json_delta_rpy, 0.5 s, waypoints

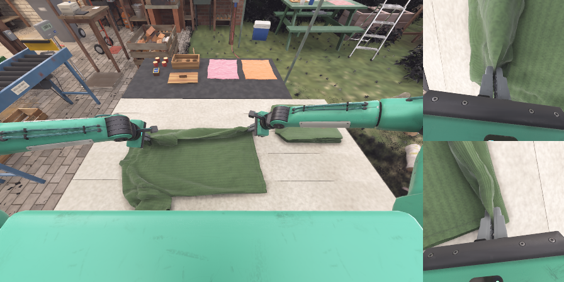R 620 -203 55, 43 34 -84, 90 -8 43, 3. L 536 308 87, 48 0 -88, -88 7 -47, 4. Base. Head 0 54. Camera 128 1 626, 58 0 -81, 0 -100 0

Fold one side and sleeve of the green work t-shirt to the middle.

{"right": {"position": {"x": -9.9, "y": -0.6, "z": -23.2}, "rotation": {"roll": -0.8, "pitch": -6.4, "yaw": 5.6}, "grip": 0.00}, "left": {"position": {"x": -20.9, "y": -0.8, "z": -47.6}, "rotation": {"roll": 0.0, "pitch": -4.7, "yaw": 0.0}, "grip": 0.00}, "base": {"forward": -0.3, "left": -0.1, "turn_left": 0.0}, "head": {"pan": 0.0, "tilt": -0.1}}
